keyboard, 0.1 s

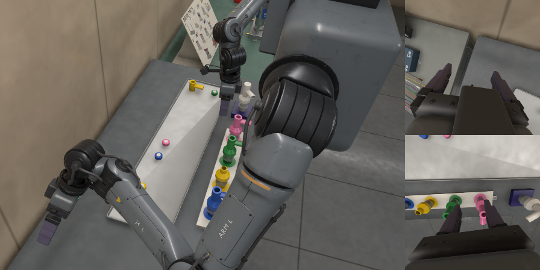R 152 819 1021, 0 100 0, 13 0 99, 53. L -286 788 492, -41 88 -25, 8 31 95, 94. Base. Camera 1010, 6 68 73, 100 -9 0

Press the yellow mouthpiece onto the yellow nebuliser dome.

R> a7 f7 w21
